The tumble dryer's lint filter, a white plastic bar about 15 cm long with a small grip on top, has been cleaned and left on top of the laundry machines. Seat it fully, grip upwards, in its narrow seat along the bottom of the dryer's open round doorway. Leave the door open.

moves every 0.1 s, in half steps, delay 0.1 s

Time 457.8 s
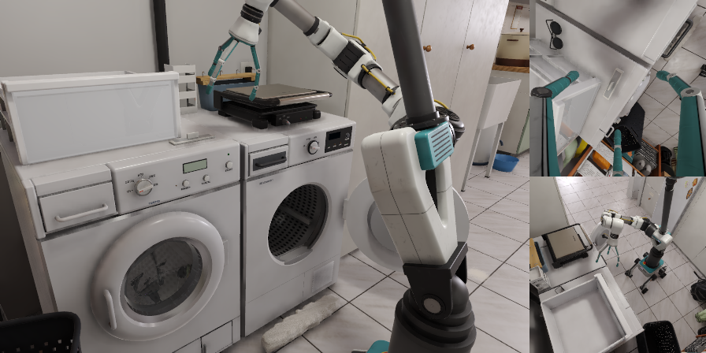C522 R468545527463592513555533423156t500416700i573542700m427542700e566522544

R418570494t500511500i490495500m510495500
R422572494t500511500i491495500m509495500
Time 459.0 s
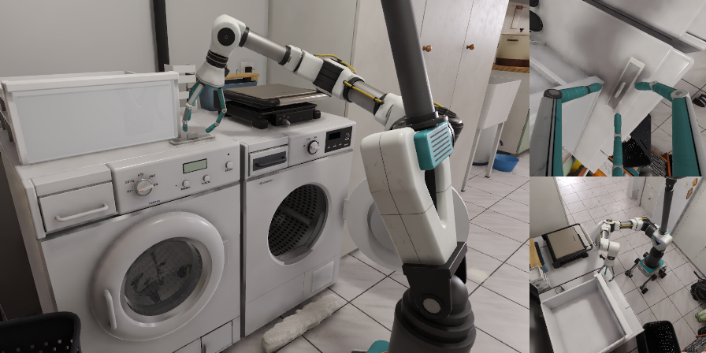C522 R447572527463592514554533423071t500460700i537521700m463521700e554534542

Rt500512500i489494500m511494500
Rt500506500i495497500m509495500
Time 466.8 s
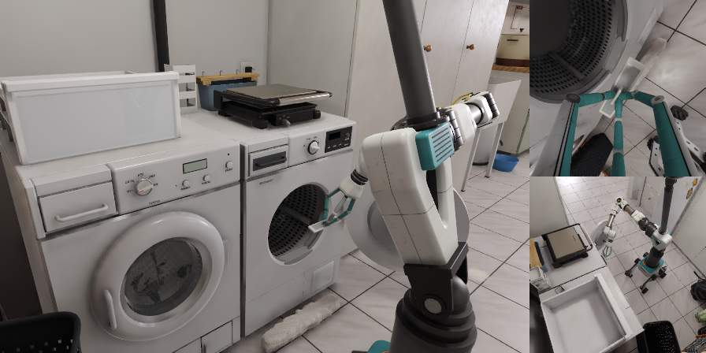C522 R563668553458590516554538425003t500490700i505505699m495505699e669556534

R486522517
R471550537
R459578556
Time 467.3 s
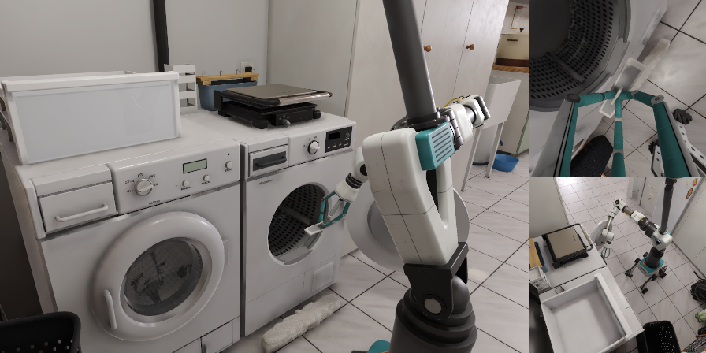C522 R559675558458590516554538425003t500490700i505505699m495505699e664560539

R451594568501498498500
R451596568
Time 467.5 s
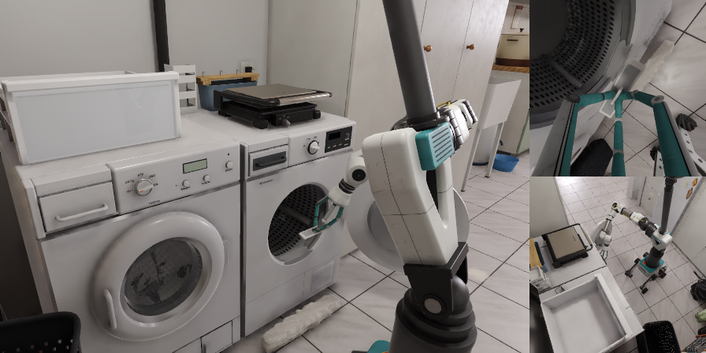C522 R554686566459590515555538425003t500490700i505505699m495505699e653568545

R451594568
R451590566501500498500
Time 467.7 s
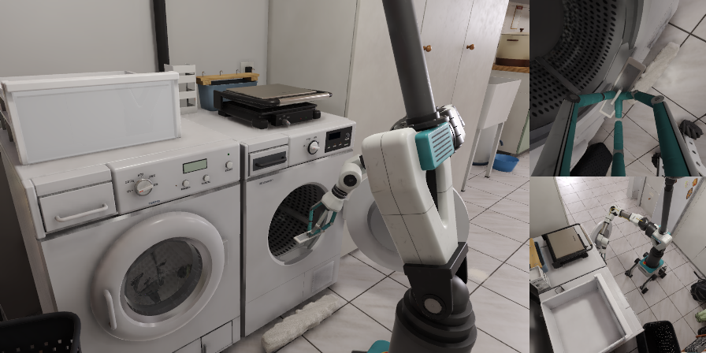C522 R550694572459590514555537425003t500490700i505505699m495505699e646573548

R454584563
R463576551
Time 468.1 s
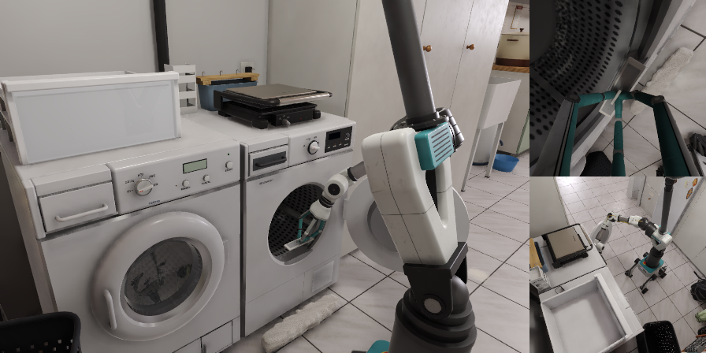C522 R542709582460591514556536425003t500490700i505505699m495505699e634584551

R489548513
R494540504
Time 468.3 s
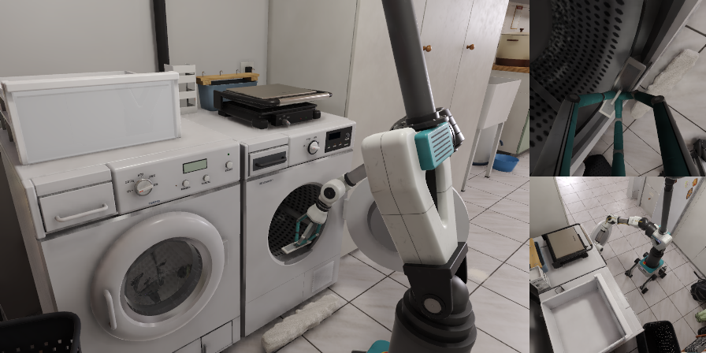C522 R541714584460591514556536425003t500490700i505505699m495505699e630587551

R499532502
R498524499
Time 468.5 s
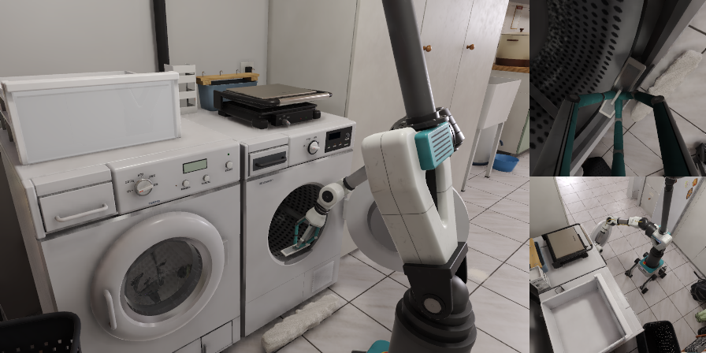C522 R541717585460591514556536425003t500490700i505505699m495505699e630588550

R501520498
R499514497
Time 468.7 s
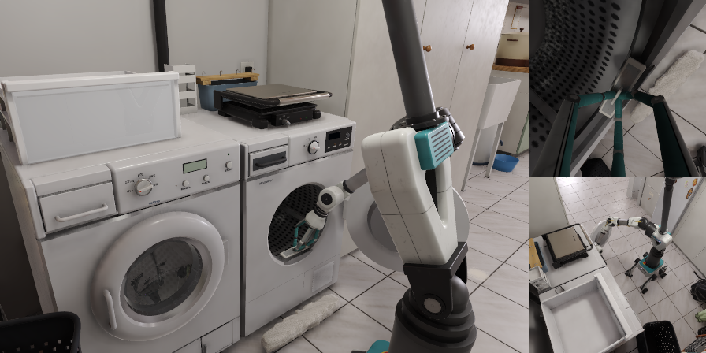C522 R540721585460591514556536425003t500490700i505505699m495505699e628591550

R499512496i494495498
hold
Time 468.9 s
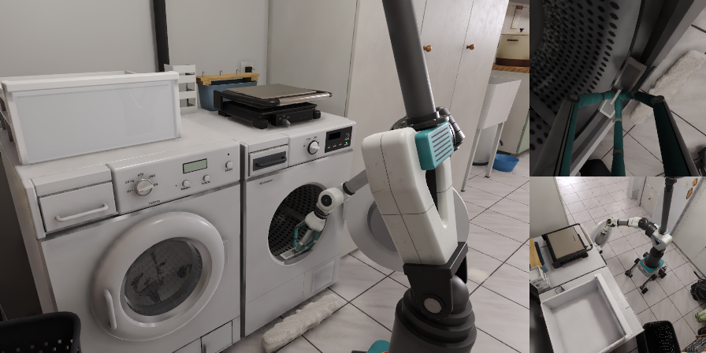C522 R540722585460590515556537425003t500489700i505504699m495504699e628592550

hold
hold
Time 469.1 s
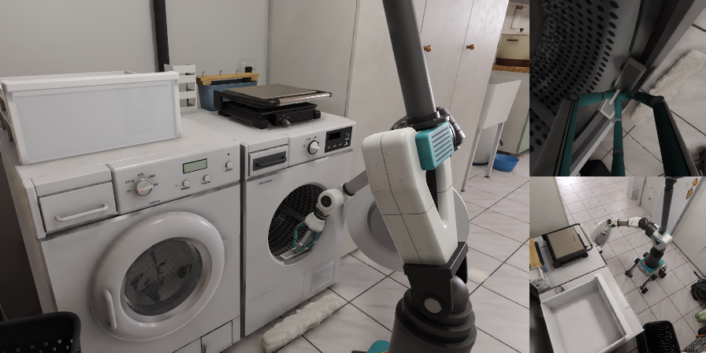C522 R540722586460590515555537425003t500488700i504504699m495504699e628592549

R500500494t500505499i498498499m503498499
R500496494t500501500i500500501m501500500
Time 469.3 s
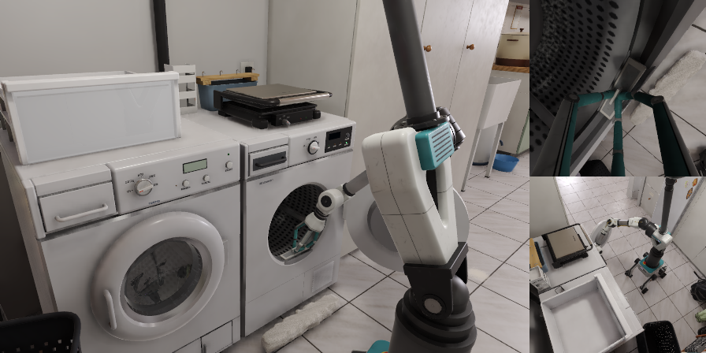C522 R540722586460590515555537425004t500487700i504504699m495504699e627593549

R502492494t500499500i501501500m499501500
R502486494t500499499i502501500m499501500
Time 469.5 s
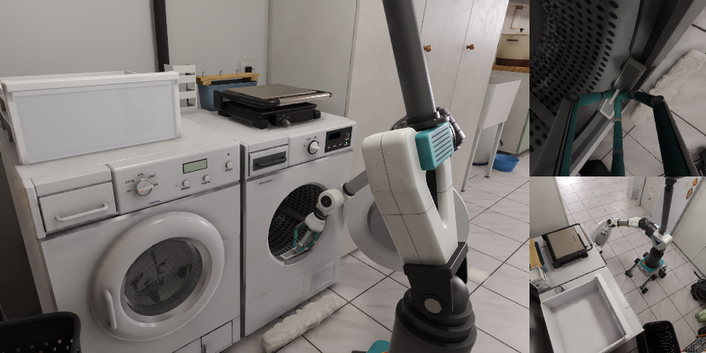C522 R540722585460590515556537425005t500486701i505504699m494504699e628592550

R504476495t500498500i503502500m498501500
R506464494t500497500m498501500
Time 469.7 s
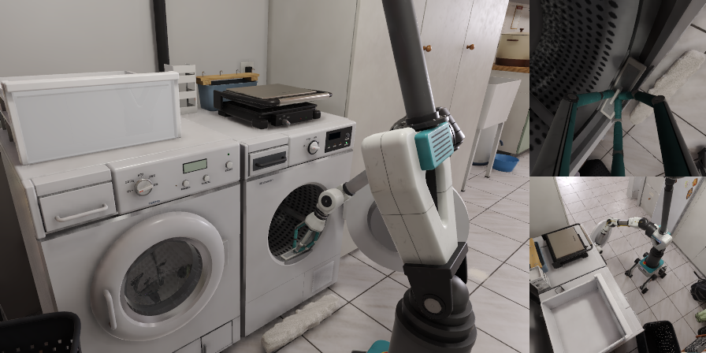C522 R541721585460590515556537425008t500485700i506505699m493505699e628591550

R513452487t500493500i509505501m491505500
R518440476t500496499
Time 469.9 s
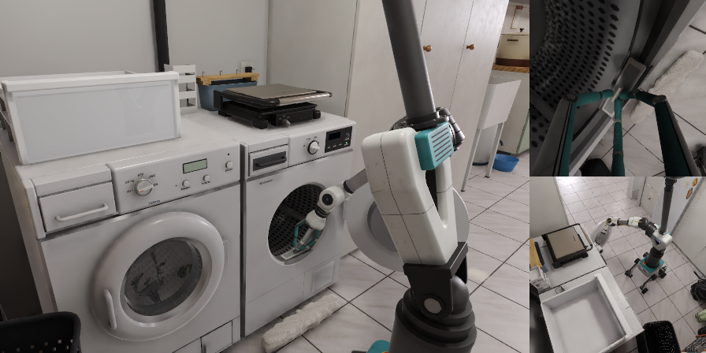C522 R541719585460590515556537425012t500483700i508506699m492506699e629590550

R534434454i507503500m494503500
R551434432m497501500
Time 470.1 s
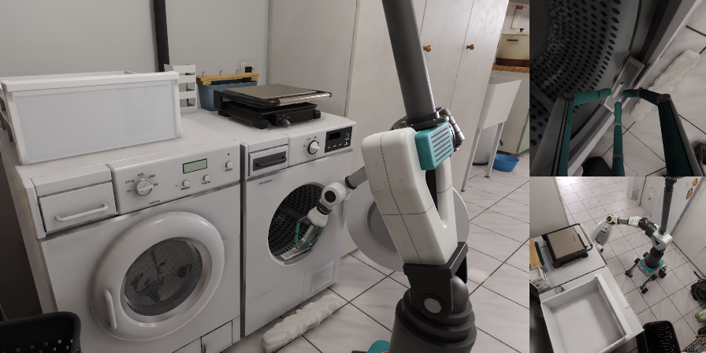C522 R544712582460590515555537426024t500480700i515510699m485510699e634584550

R564436413
R568438406
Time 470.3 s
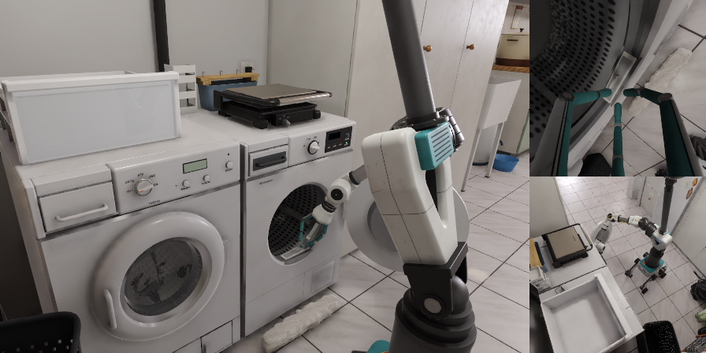C522 R548709577460590515555537426026t500480700i516510699m484510699e637581550

R567440402
R563444409
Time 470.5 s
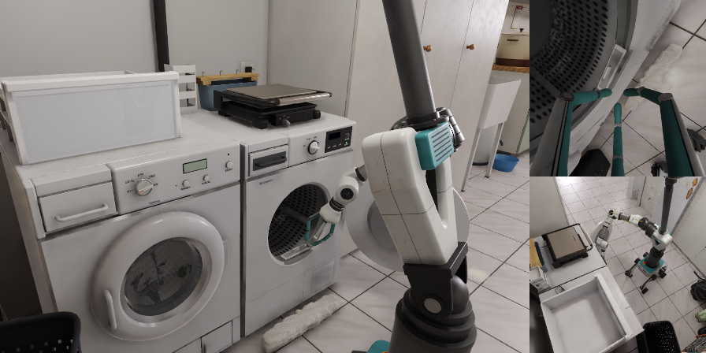C522 R555702568460590515555537426026t500480700i516510699m483510699e648574547

R544460436
R522478465
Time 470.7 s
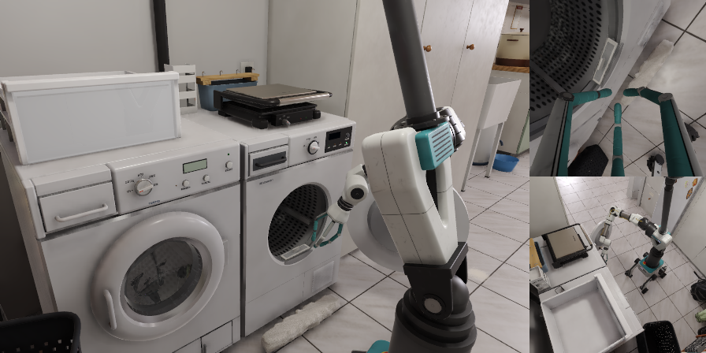C522 R560698561460590515555537426026t500480700i516510699m483510699e654570545

hold
hold
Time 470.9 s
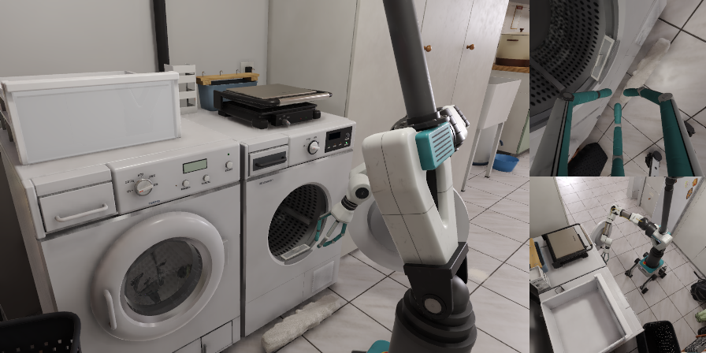C522 R561697560460590515556537425026t500480700i516510699m483510699e654569544

R501498498
hold
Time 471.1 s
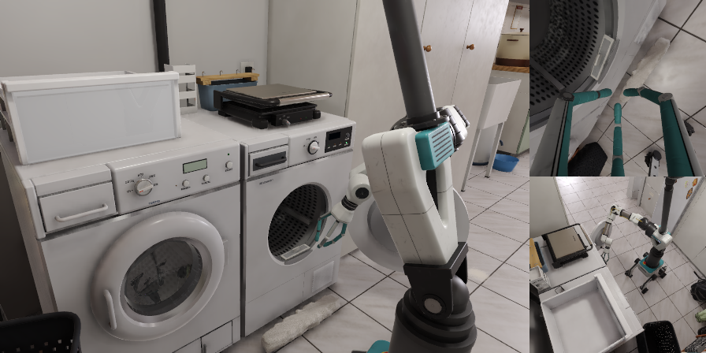C522 R561697560460590515556537425026t500480700i516510699m483510699e654569544

hold
hold
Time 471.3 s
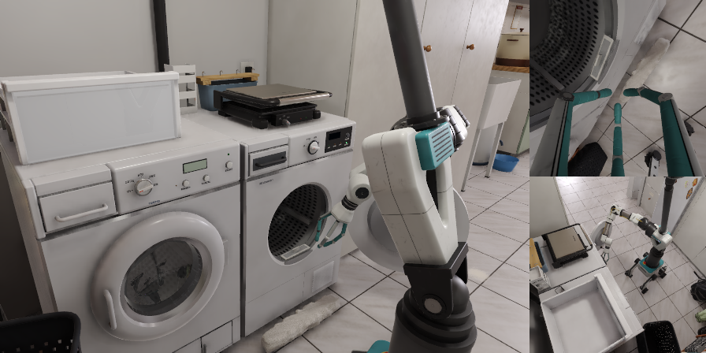C522 R561697560460590515556537425026t500480700i516510699m483510699e654569544

hold
hold
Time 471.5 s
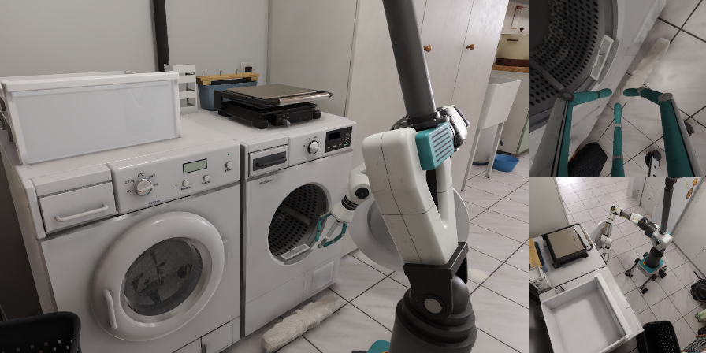C522 R561697560460590515556537425026t500480700i516510699m483510699e654569544

hold
hold
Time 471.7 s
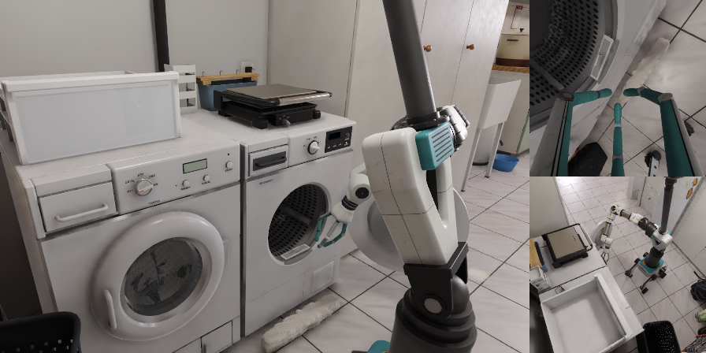C522 R561697560460590515556537425026t500480700i516510699m483510699e654569544

hold
hold
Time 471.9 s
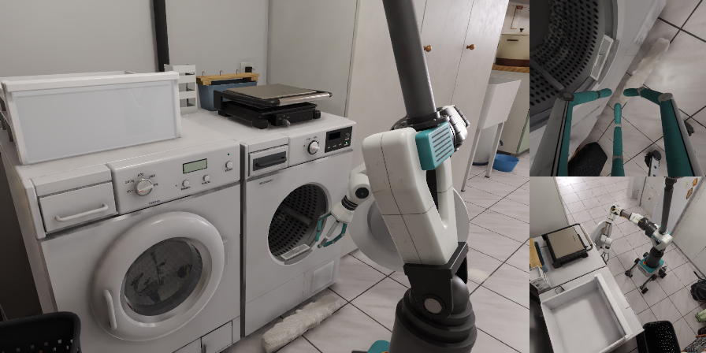C522 R561697560460590515556537425026t500480700i516510699m483510699e654569544

done
